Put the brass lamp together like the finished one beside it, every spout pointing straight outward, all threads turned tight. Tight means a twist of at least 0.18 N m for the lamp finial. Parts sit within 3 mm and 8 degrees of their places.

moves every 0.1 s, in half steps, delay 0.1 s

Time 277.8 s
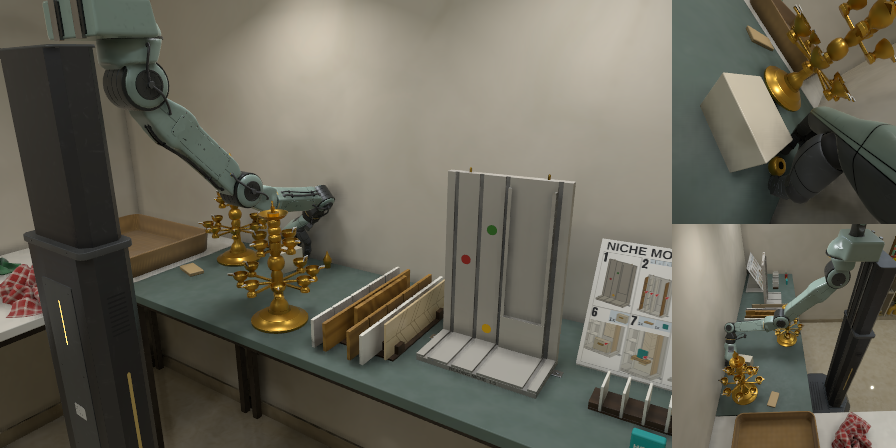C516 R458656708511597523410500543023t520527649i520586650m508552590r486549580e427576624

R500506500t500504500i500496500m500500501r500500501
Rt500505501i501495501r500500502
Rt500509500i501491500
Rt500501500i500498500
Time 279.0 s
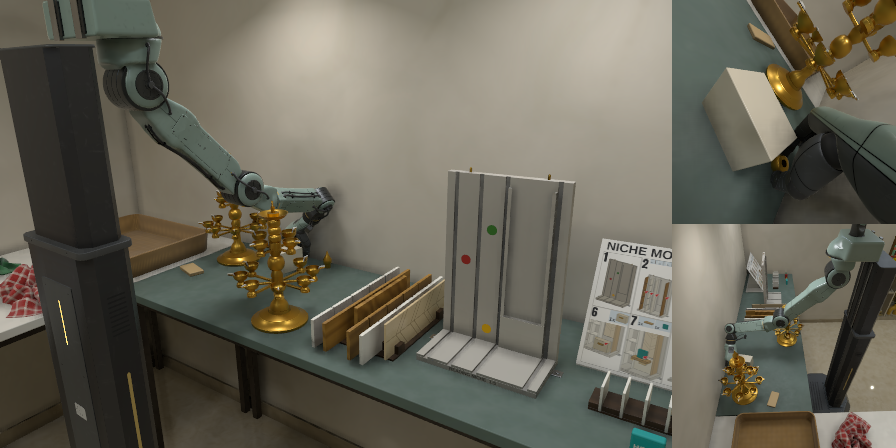C516 R458656707511597523410500543012t519534648i520579650m508552582r486549573e427575624

R499446498502500499500m500500496r500501497
R499432498504504499500t501506499i501493499m500501497r500501497
R496430495506508498500t501508498i501492498m500501498r500501497
R497434492508512497500t501510498i501490498m500501498r500501498
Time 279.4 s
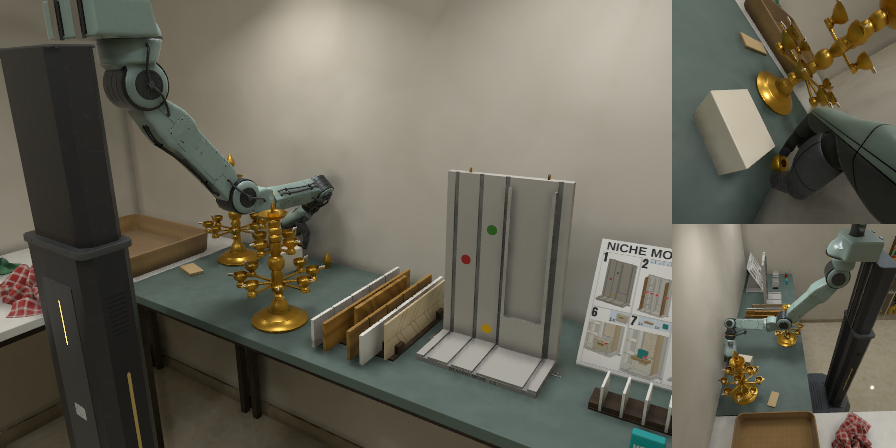C516 R458645707513596525411500545013t520534648i521579650m508552578r486550570e425579620

R494440489511518494500t501512497i501488497m500501498r500501498
R494442487514522492500t502514497i502487497r500501499
R492446483515526490500i502486496m500501499
R491450482514530489500t501515496i502486496
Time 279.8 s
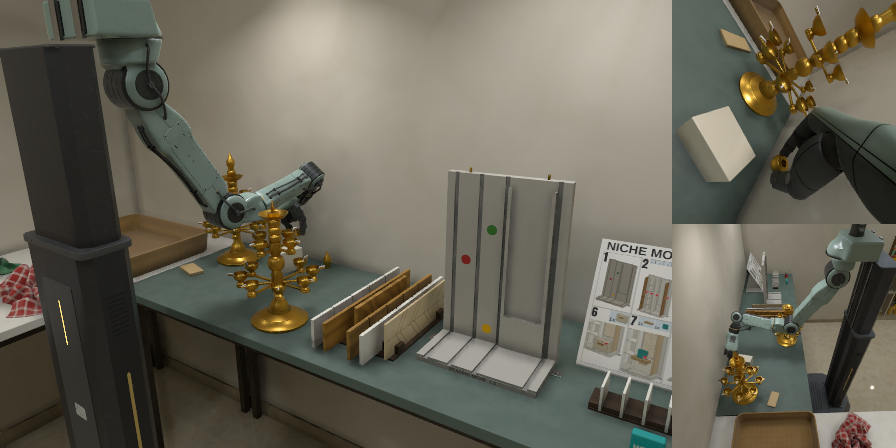C516 R458631705522593531418500558012t520534648i521578650m508554576r486551568e417587612

R490454477516534488500
R490454475516538485500
R488456469516542482500
R486458463515546480500
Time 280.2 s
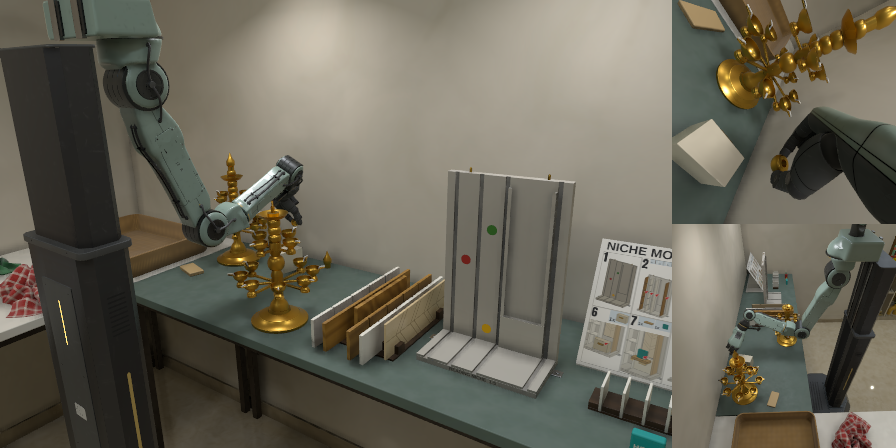C516 R456620699540586532437500578012t519535648i520578650m508554576r486551567e405596600

R487464457511548481500
R487470451506548488500
R489478445500546497500
R494486431496542514500
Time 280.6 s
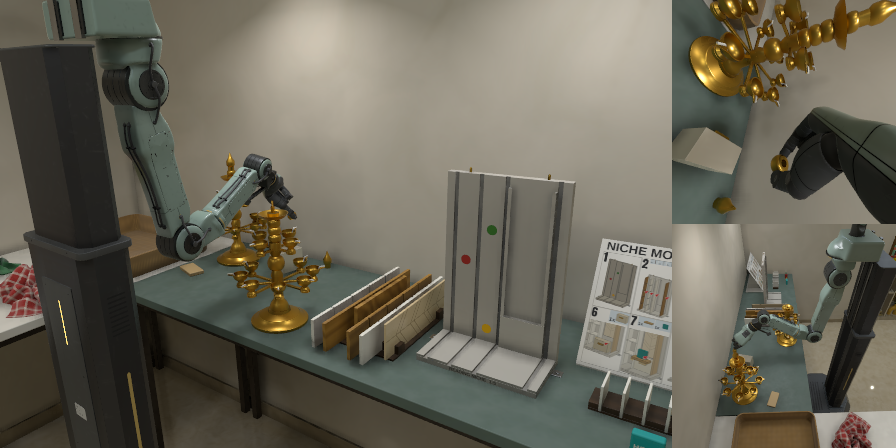C516 R454612689559579519469500595012t519535648i520578650m508554576r486551567e392601587

R501494420494538525500
R507502418495530529500
R507508425496522524500
R505508442497512512500
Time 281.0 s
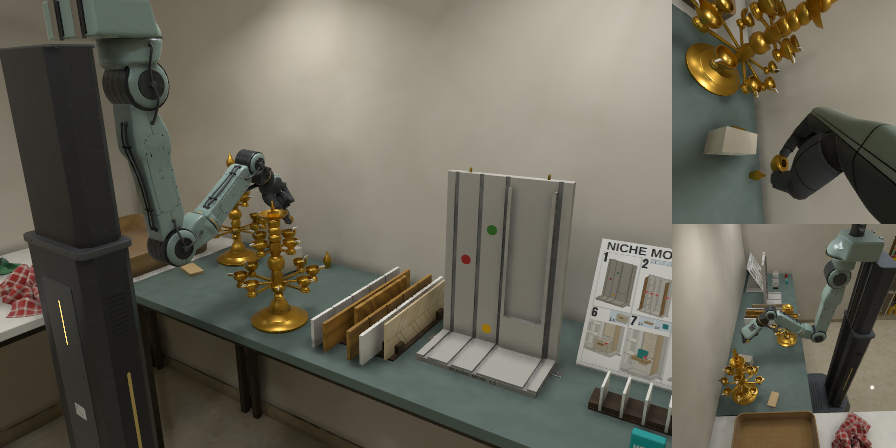C516 R454612671547588504494499600012t519535648i520578650m508554576r486551567e388602580

R503506462
R502504483
R500502497
R501502502498502501500
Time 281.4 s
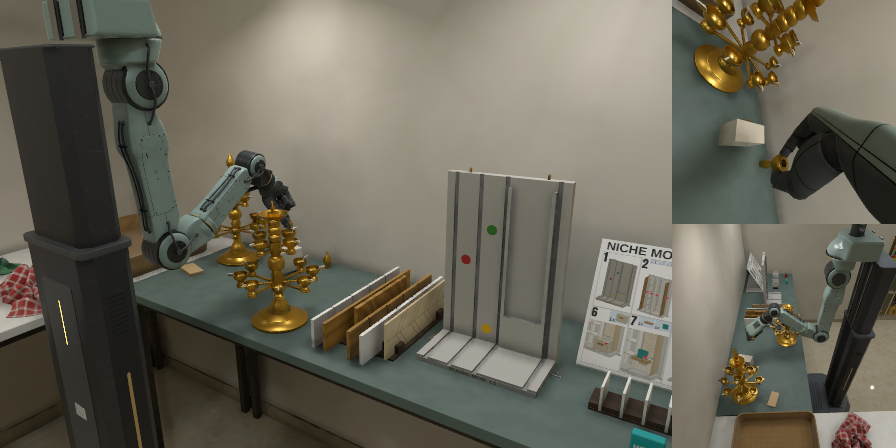C516 R454613664544590502498499600012t519535648i520578650m508554576r486551567e385602576

R500500500
hold
R500496500
R500488500e500486500
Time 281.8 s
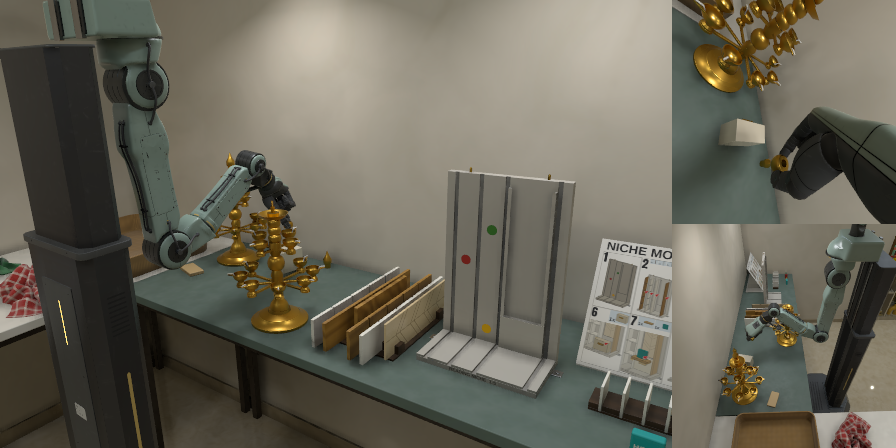C516 R454613664544590501499500600012t519535648i520578650m508554576r486551567e386602577

R500472500e499470498
R500458500e501460502
R500448500e504458505
R500450500e502458503
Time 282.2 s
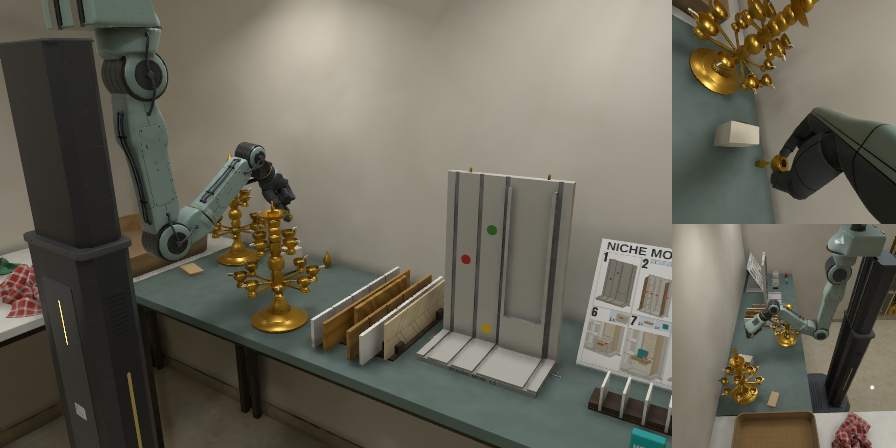C516 R454606664544590501499500600012t519535648i520578650m508554576r486551567e386597577

R500456500e501458502
R500460500e500460500
R500460500t503515496e500460500
R500460500e500460500
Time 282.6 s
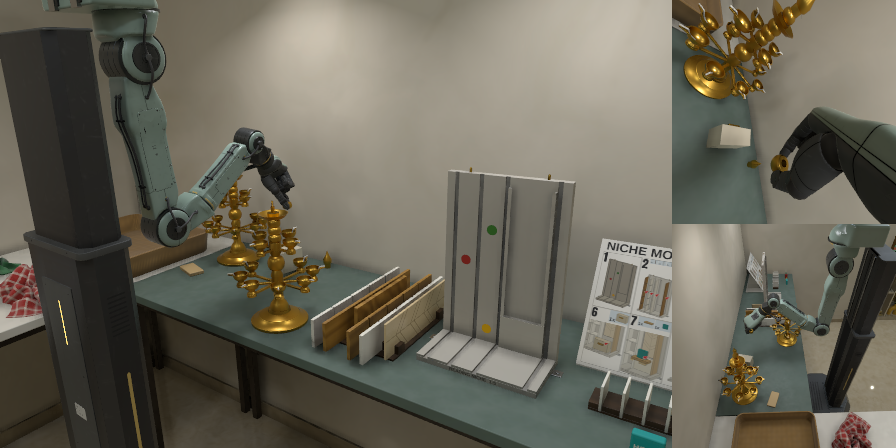C516 R454596664544590501499500600012t519535648i520578650m508554576r486551567e386588578

R500466500e498460497
R500478500e495466494
hold
hold
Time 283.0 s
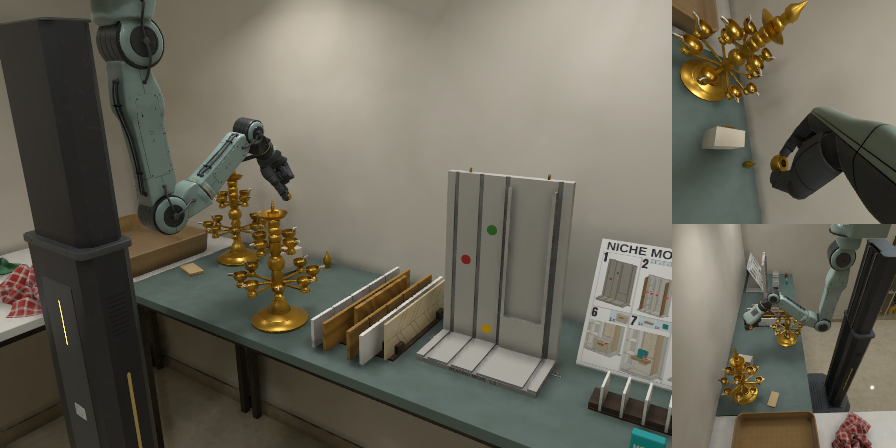C516 R454590664543590501499500600012t520534648i520578650m508554576r486551567e386579577

hold
hold
hold
B498500500
B491500500
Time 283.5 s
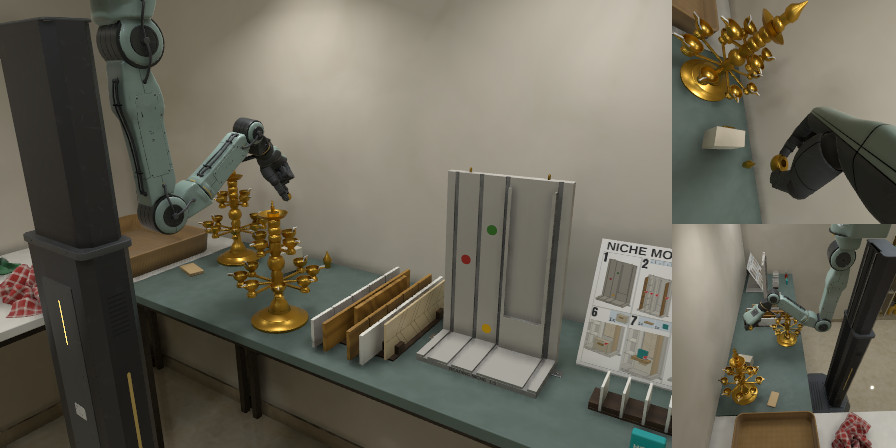C516 R454590664544590501499500600012t520534648i520578650m508554576r486551567e386579577

B481500500
B469500500
B460500500
B452500500
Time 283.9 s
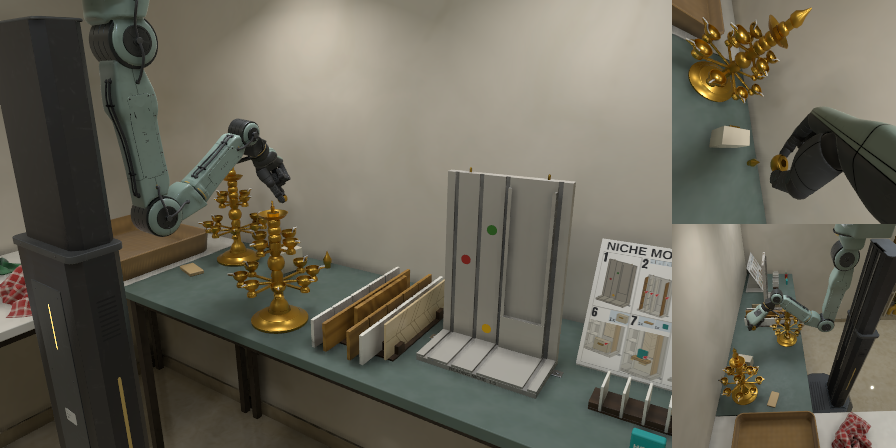C516 R450590659543590500499500600012t520534648i520578650m508554576r486551567e381579571

B447500500
Rt501515496 B444500499
B445500499
B447500500
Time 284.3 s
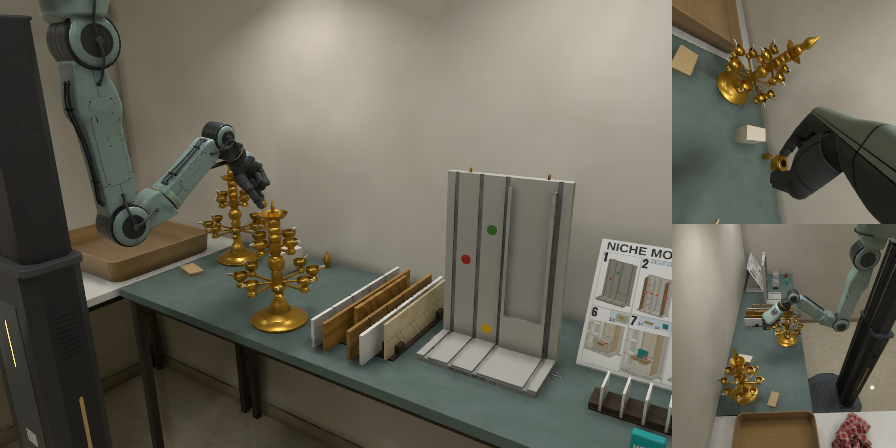C516 R436590639544590501499500600012t520534648i520578650m508554576r486551567e367579552

B452500500
B459500500
B468500500
B478500500
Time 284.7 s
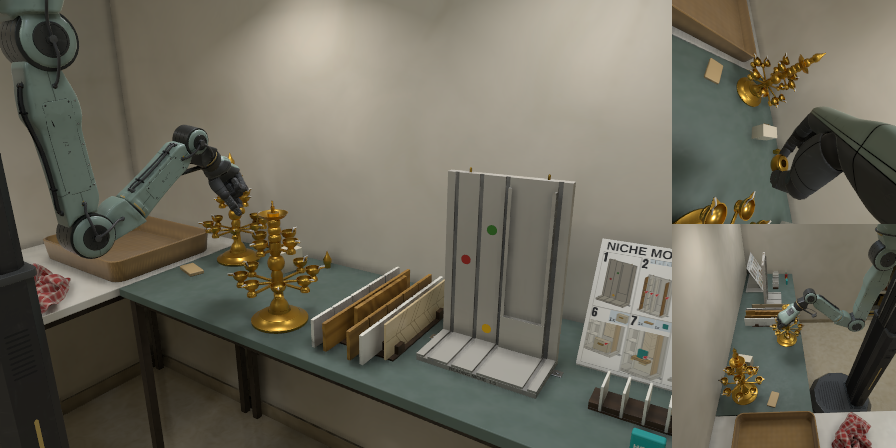C516 R423589622544590501499500600012t520535648i520578650m508554576r486551567e355579535

B489500500
hold
hold
hold
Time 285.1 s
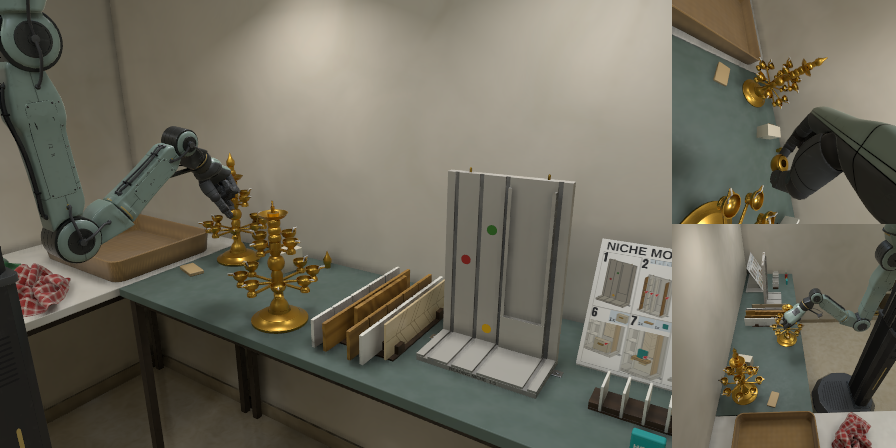C516 R419589617544590501499500600012t520535648i520578650m508554576r486551567e351579530

hold
hold
R507490489500504500500
R521480481500508503500
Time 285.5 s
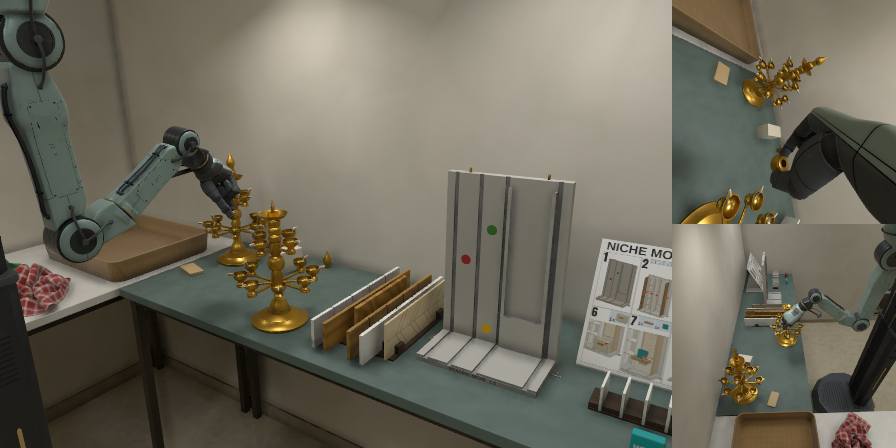C516 R420590617544590501499500600012t520535648i520578650m508554576r486551567e351579530

R533466471499518506500
R543450461499528506500
R550436453501540507500
R556430448501550507500
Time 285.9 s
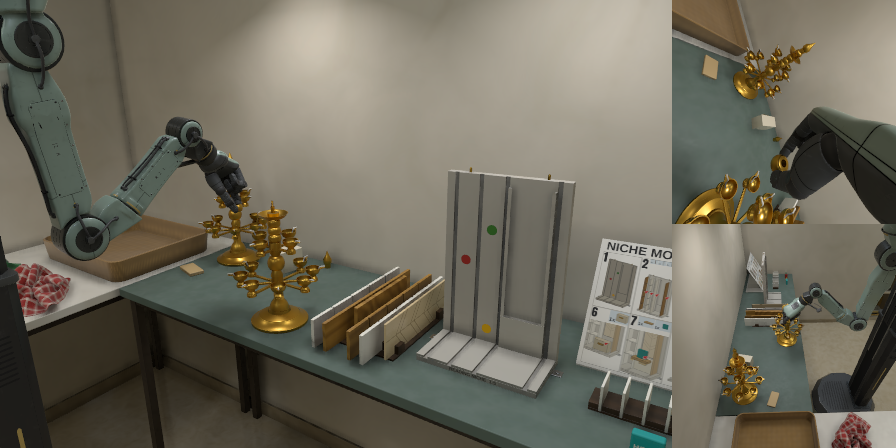C516 R426582611541591495512500599012t520535648i520578650m508554576r486551567e355578533

R568440444502552509500
R580456440501550512500
R582474443503538513500
R575488453506526511500
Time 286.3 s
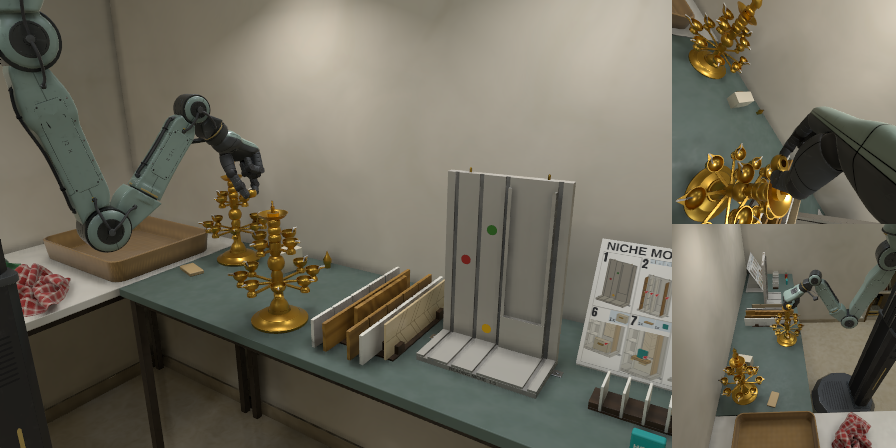C516 R440570598529594484547500588012t520535648i520578650m508554576r486551567e366576541

R557498465503516508500
R537502479501508504500
R517502492501504502500
hold
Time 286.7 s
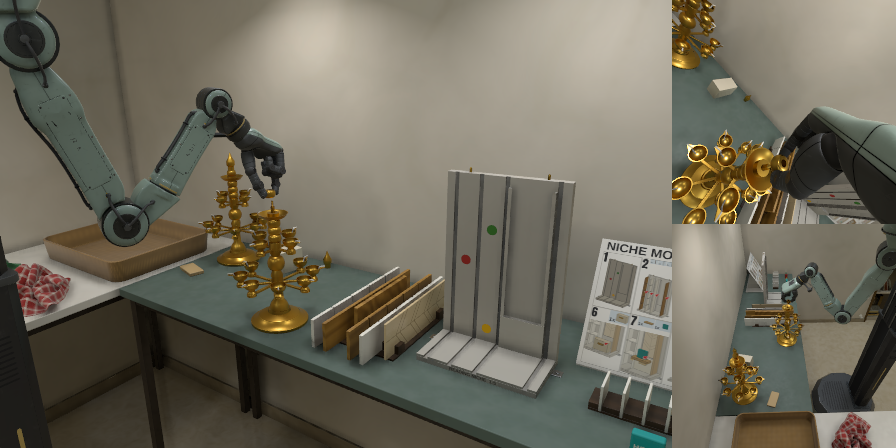C516 R453569590520597484559501581012t520535648i520578650m508554576r486551567e375574542

hold
hold
R500500500499500498500
R500504500
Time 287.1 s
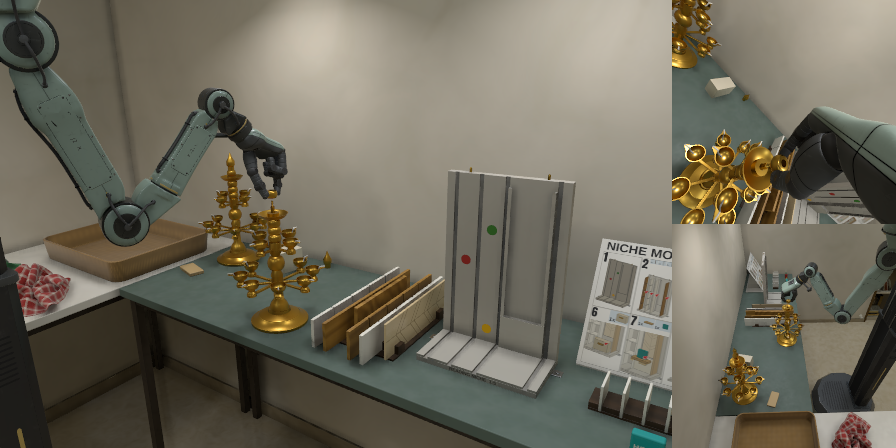C516 R453569589520597484559501580012t520535648i520578650m508554576r486551567e375574542

R498508501499500496500
R498510501
R498510501499500496500
R500510500
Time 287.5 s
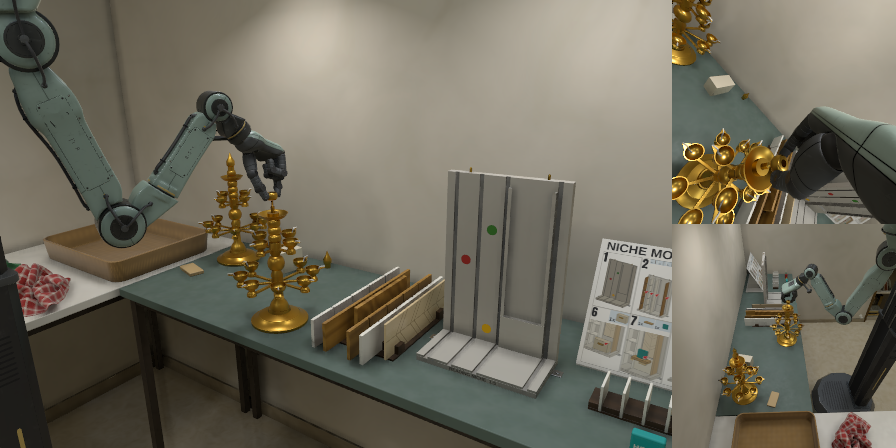C516 R453571590522596483559500580012t520535648i520578650m508554576r486551567e373574541

R500510500
R500510500499500498500
R500510500
R500510500
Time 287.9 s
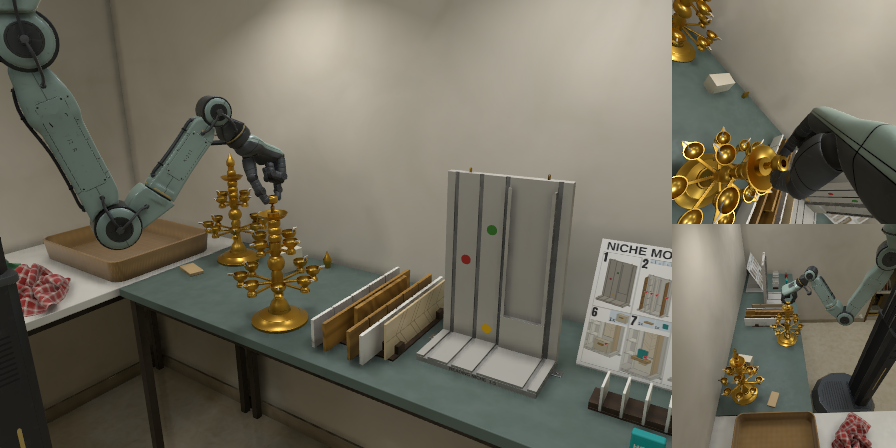C516 R453573590524595482559500580012t520535648i520578650m508554576r486551567e371575540

R500510500
R500510500
R500510500
R500510500
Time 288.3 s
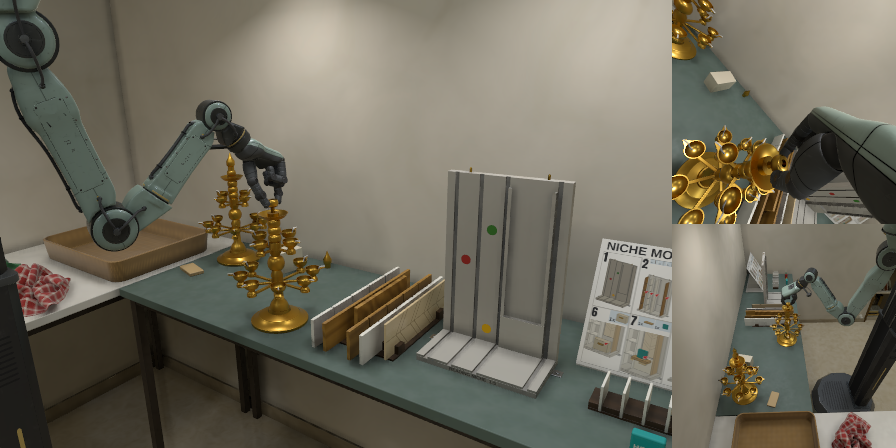C516 R453576590524595482559500580012t520535648i520578650m508554576r486551567e370576539

R499510498
R499512498
R499512498
R500510500
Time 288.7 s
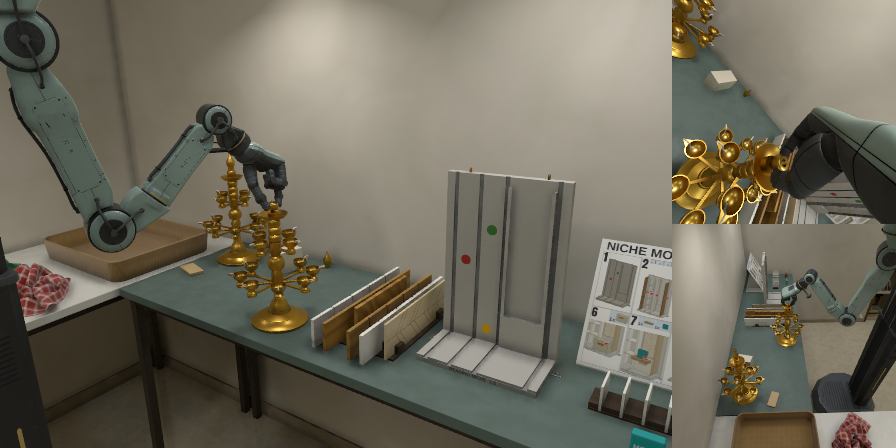C516 R453578590524595482559500580012t520535648i520579650m508554576r486551567e368576538

R500510500
hold
hold
Rt501511497i502489497
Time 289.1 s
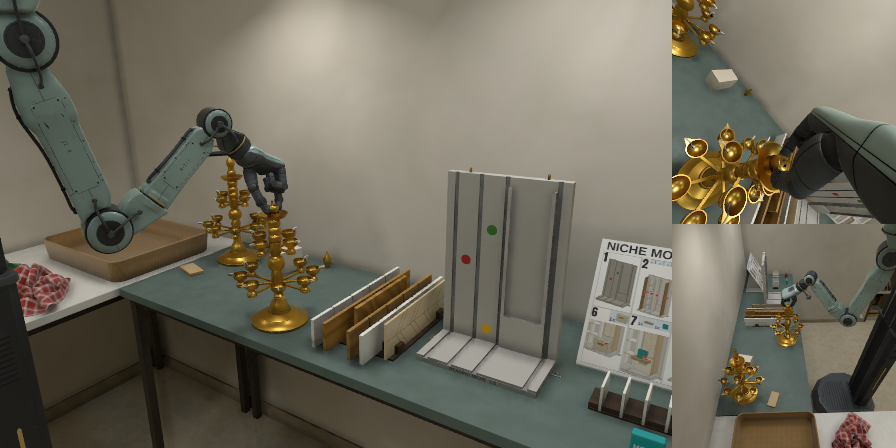C516 R453579590524595482559500580012t520535648i520578650m508554576r486551567e367576538

R502500499t500504499i500496499
Rt500499500i500501500
hold
Rt500499500i500501500
Rt500499500
Rt500497500i500502500
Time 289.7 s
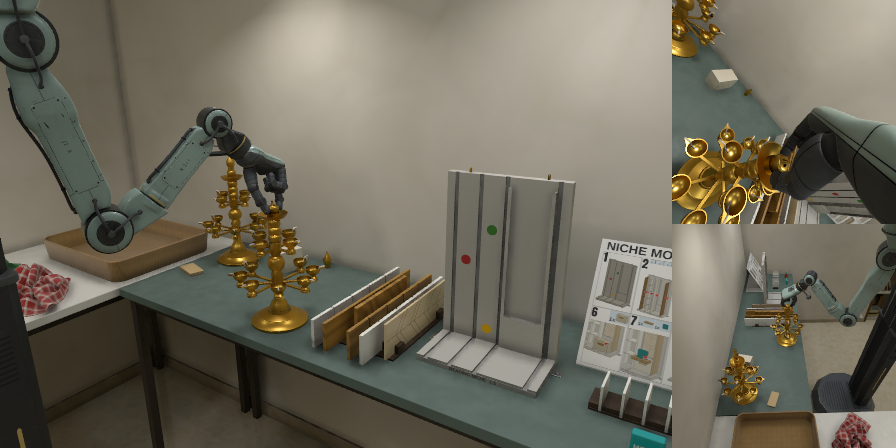C516 R453579590524595482559500580015t520533648i520581650m508554576r486551567e367576538

Rt500494500i499505500m500499504r500499503
Rm500499507r500497507
Ri499503500m500500507r500497508
R498496501m500500507r500498508
